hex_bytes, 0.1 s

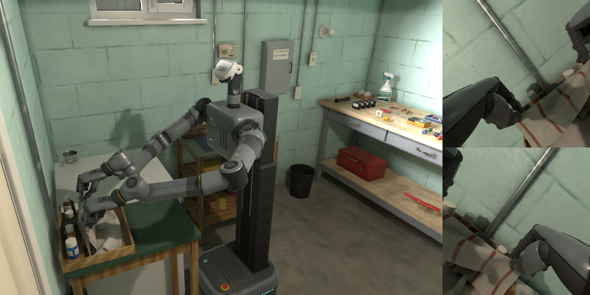R -562 752 1144, -38 90 -21, -80 -43 -41, 0, tips 15 38 124, 24 50 125, 6 45 63, -14 43 56. L -467 741 961, -40 90 -14, 85 43 32, 0, tips 14 -38 124, 24 -48 124, 6 -45 63, -14 -42 56. Base. Camera 886, 1 41 91, 100 -1 0

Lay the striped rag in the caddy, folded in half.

80374580C7B47F97FAFEC8008008008008008008008008008008008008068B082984A7FD802FFF800800800800800800800800800800800800800800800
